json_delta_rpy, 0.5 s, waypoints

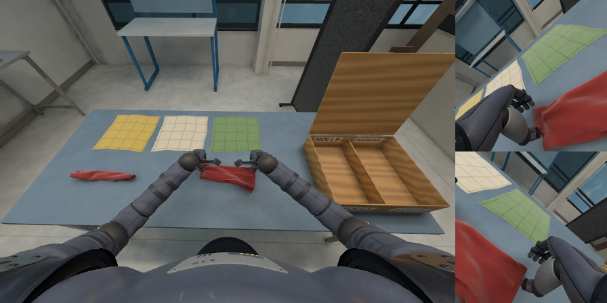R 509 -127 59, 2 0 -100, 100 -1 2, 43, tips 15 18 124, 21 76 125, 4 76 125, -12 76 121, -28 78 109. L 519 125 51, 1 0 -100, -100 1 -1, 42, tips 15 -18 124, 21 -76 125, 4 -76 125, -13 -76 122, -28 -78 109. Base. Head 0 54. Camera 124 0 715, 58 0 -81, 0 -100 0

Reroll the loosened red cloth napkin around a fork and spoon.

{"right": {"position": {"x": -57.5, "y": -7.9, "z": 14.4}, "rotation": {"roll": 0.0, "pitch": -2.7, "yaw": 0.0}, "thumb": {"thumb_x": 0.1, "thumb_y": -0.2, "thumb_z": 0.0}, "index": {"index_x": 0.0, "index_y": 0.1, "index_z": 0.0}, "middle": {"middle_x": 0.0, "middle_y": 0.1, "middle_z": 0.0}, "ring": {"ring_x": 0.0, "ring_y": 0.1, "ring_z": 0.0}, "little": {"little_x": 0.1, "little_y": 0.0, "little_z": 0.0}}, "left": {"position": {"x": -15.1, "y": 13.7, "z": 22.7}, "rotation": {"roll": 0.0, "pitch": -3.4, "yaw": 0.0}, "thumb": {"thumb_x": 0.1, "thumb_y": 0.4, "thumb_z": 0.0}, "index": {"index_x": 0.0, "index_y": -0.2, "index_z": 0.0}, "middle": {"middle_x": 0.0, "middle_y": -0.2, "middle_z": 0.0}, "ring": {"ring_x": 0.0, "ring_y": -0.2, "ring_z": 0.0}, "little": {"little_x": 0.1, "little_y": -0.3, "little_z": 0.0}}, "base": {"forward": 0.1, "left": 0.0, "turn_left": 0.0}, "head": {"pan": -0.1, "tilt": 0.0}}
